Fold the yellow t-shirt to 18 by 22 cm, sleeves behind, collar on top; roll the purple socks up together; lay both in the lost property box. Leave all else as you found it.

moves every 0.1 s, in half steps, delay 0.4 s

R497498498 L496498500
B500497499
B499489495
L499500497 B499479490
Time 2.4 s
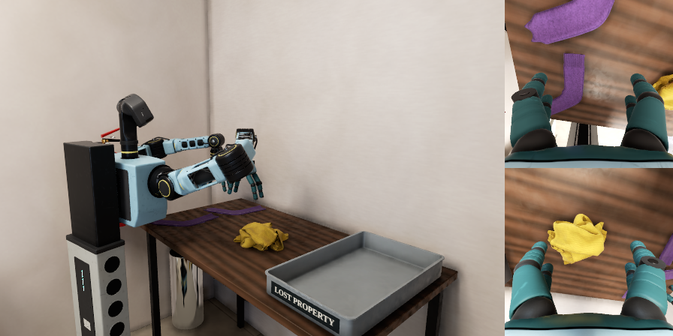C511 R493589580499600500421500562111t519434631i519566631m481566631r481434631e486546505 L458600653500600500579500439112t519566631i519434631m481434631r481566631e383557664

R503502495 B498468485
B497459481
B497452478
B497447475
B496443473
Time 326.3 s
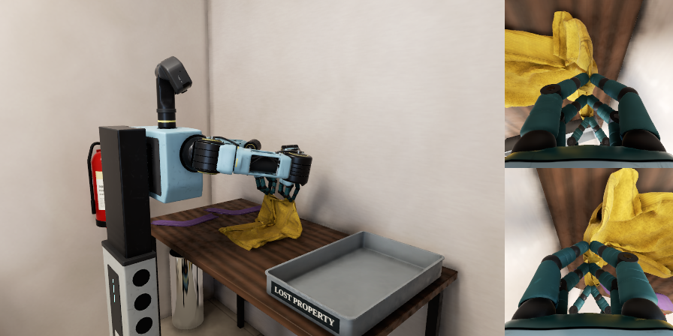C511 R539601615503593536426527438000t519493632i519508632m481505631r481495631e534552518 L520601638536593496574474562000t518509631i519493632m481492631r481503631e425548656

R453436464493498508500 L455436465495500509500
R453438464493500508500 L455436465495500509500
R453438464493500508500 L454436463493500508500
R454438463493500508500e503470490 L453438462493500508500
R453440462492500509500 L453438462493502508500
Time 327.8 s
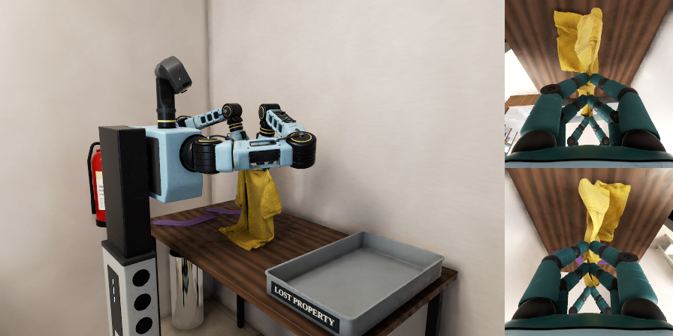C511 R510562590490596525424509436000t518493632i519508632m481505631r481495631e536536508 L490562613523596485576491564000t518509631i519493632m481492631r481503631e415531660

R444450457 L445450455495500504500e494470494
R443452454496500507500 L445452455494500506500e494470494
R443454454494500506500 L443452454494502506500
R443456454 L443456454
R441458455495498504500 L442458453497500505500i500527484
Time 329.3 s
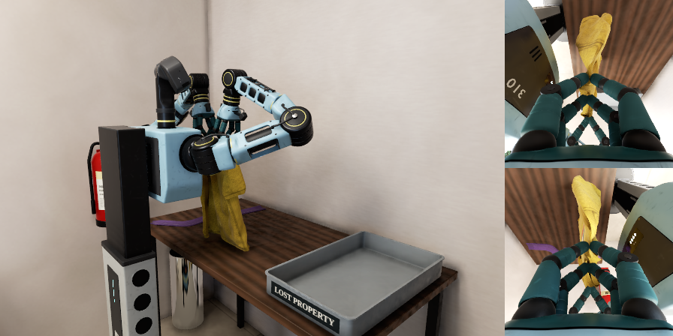C511 R475534561482597519423498436000t518493632i519508632m481505631r481495631e532519504 L455533584515596478577502564000t518509631i519493632m481492631r481503631e411513656

Rt500511495i500483492m500486493r500514493 Lt500491496i500514493m500510495r500489494
Rt500510496i500485493m500489494r500512494
Lm500511495
hold
hold
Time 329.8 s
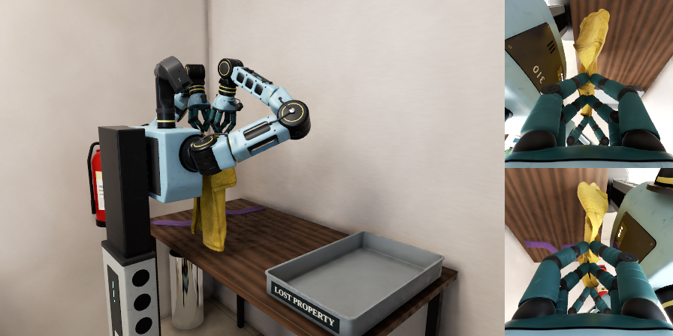C511 R472527558481597518424497436000t518493632i519508632m481505631r481495631e531514506 L452526582514596477577504564000t518509631i519493632m481492631r481503631e411509653

hold
hold
R497500501 L498500499
R499500502
L500500500
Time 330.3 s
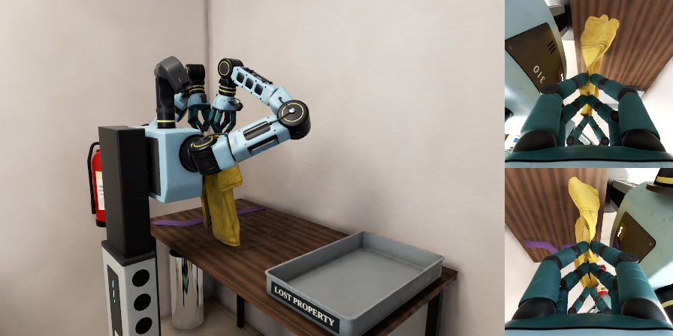C511 R472527558481597518424497436000t518493632i519509632m481506631r481495631e531514506 L452526582514596477577504564000t518509631i519492632m481492631r481503631e411509653

hold
L498500499
hold
hold
hold
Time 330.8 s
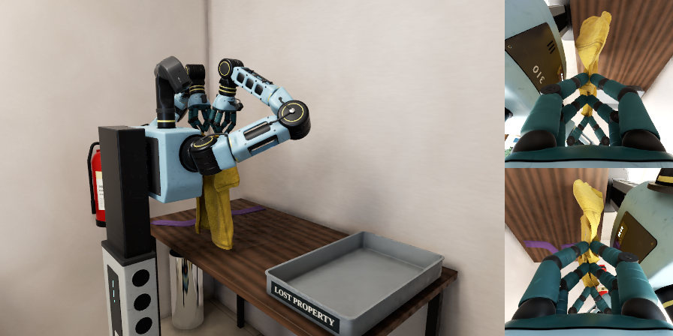C511 R472527559481596518424497436000t518493632i519509632m481506631r481495631e531514506 L452526582514596477577504564000t518509631i519492632m481492631r481503631e411509653

hold
hold
hold
hold
hold
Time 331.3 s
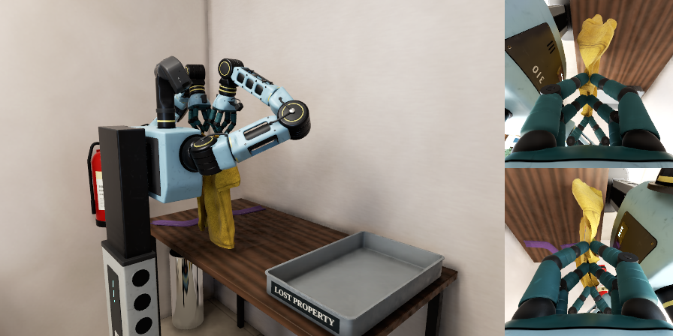C511 R472527559481596518424497436000t518493632i519509632m481506631r481495631e531514506 L452526582514596477577504564000t518509631i519492632m481492631r481503631e411509653

hold
hold
hold
R512504511 L514504508
R529510526 L532512520
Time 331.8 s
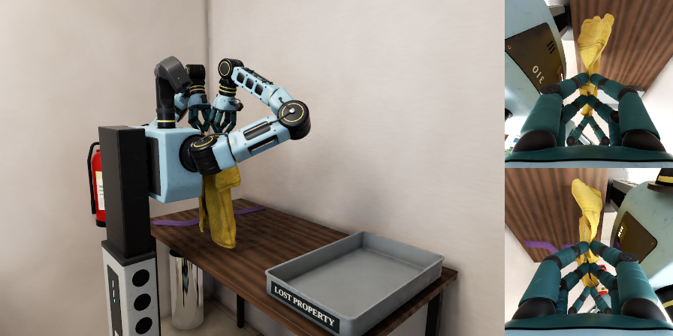C511 R472527559481596518424497436000t518493632i519509632m481506631r481495631e531514506 L452526582514596477577504564000t518509631i519492632m481492631r481503631e411509653

R553522544 L554526538502500501500
R570536556i500483492m500487494r500513493e511532504 L572538552503500499500t501490496i500516493m500513495r500488494
R577548562502502497500t500512495i500481491m500484493r500516492 L577552560504500498500t501488495i500518491m500515493r500485492
R576560561503502495500t500513493i500479489m500482491r500518490 L577560560503500495500t500487494i500520489m500517491r500483490
R573566558504502493500t500515493i500476488m500480489r500520489 L570566558506500494500t500485493i500523488m500519490r500481489
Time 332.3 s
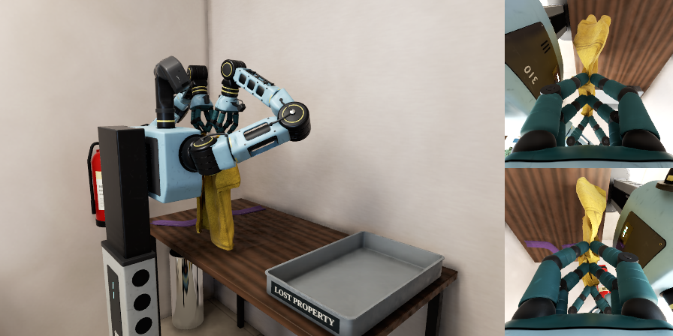C511 R475528561481596518424496435000t518493632i519509632m481506631r481495631e531515507 L456528584514596477577504564000t518509631i519492632m481492631r481503631e412510654

R570568556505500491500t500516491i500474485m500478487r500522487 L569568557507500492500t500484492i500525486m500521488r500479487
R570570556507500492500t500518490i500472484m500476485r500524485e508538498 L569568557507498492500t500483491i500527484m500523487r500477486
R571570557507500492500 L570570558505498491500
R571574557507502492500 L569572557505498491500
R570574556508502491500m500476486 L567574556507500492500
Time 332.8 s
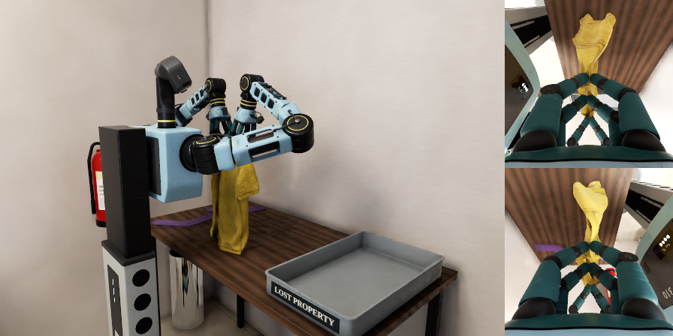C511 R491540575482597518423498436000t518493632i519509632m481506631r481495631e534524508 L472540597515597479577502564000t518509631i519492632m481492631r481503631e415518657

R564578553508502491500 L563578554508500491500
R564580550508500491500 L563580552508500491500
R562584549509500489500 L561584551509498489500
R560584548509500489500 L559586550508498491500
R558586547509500489500e501528510 L557588549508500491500
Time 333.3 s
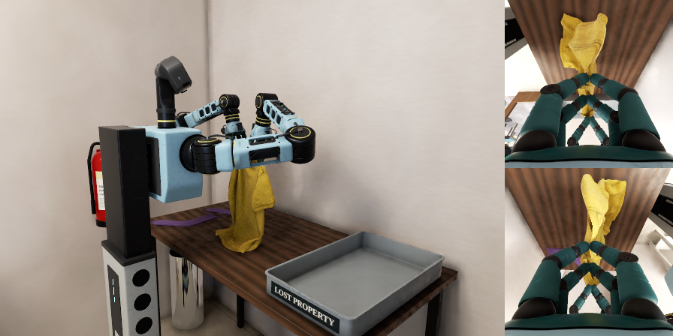C511 R507556588486596522423504436000t518493632i519509632m481505631r481495631e535532509 L488556610519597483577496564000t518509631i519493632m481492631r481503631e416527659

R557588546508500491500 L556588548508500491500
R557590546508502491500 L557588546509500489500
R558590544509502489500 L557588546509498489500
R557590546509500489500 L557588546509498489500
R557588546509500489500 L555590545507500488500e520534489
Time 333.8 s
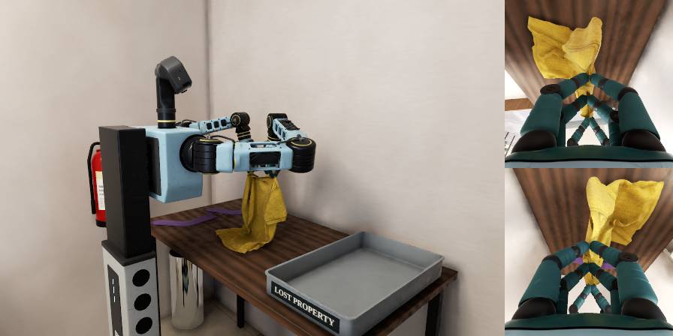C511 R520575599492596527424512436000t518493632i519509632m481505631r481495631e536540511 L501575622525596487577489563000t518509631i519493632m481492631r481503631e419536659

R555590545509500489500 L555590545507500488500
R556590543510500487500 L554592547510500487500
R554592542510500487500 L552590546510498487500
R554592542511502488500 L553592544510498487500
R552592541510502490500 L551592543509498489500
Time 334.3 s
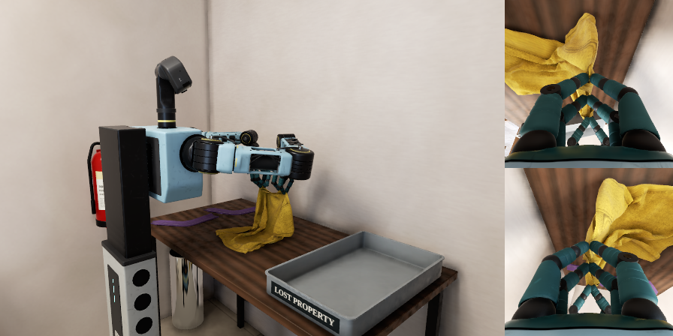C511 R533594610498595532425519437000t518493632i519508632m481505631r481495631e535548515 L514594632531595492576480562000t518509631i519493632m481492631r481503631e423544657

R552594541510502487500 L551594543509500489500
R551594540510500487500 L550594542510500487500
R547592538510500487500 L546592540510500487500
R538576531509500489500 L538576531509498489500
R527554522 L527556522507498492500
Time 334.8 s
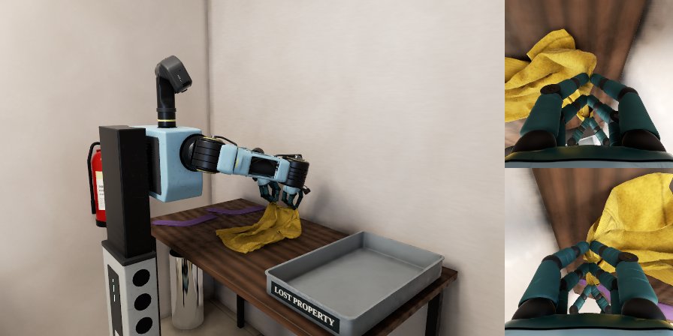C511 R545615620504593537426528439000t518493632i519508632m481505631r481495631e532556522 L526615642537593498574472561000t518509631i519493632m481492631r481503631e429553652

R514528512 L515530511
R504512505 L504512505503500495500
Rt500516492i500476487m500479488r500521488 Lt500485493i500523487m500520490r500480489
Rt500511495i500483492m500486493r500514493 Lt500489495i500517492m500513494r500487493
R498498499501502498500t500509496i500485493m500489495r500512494 Lt500491496i500514493m500511495r500489494
